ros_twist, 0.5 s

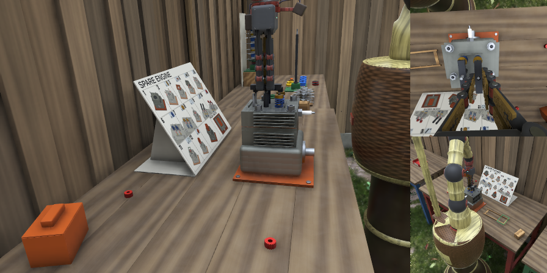R 444 282 244, 0 0 -100, 0 100 0, 15. Base. Camera 337 1080 381, 31 -89 -33, -95 -31 -7

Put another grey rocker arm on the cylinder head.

twist: {linear: {x: 0.000, y: 0.001, z: -0.024}, angular: {x: 0.00, y: 0.00, z: 0.00}}
gripper: {position: 0.009}
cmd_vel: {linear: {x: 0.000, y: 0.000}, angular: {z: 0.000}}
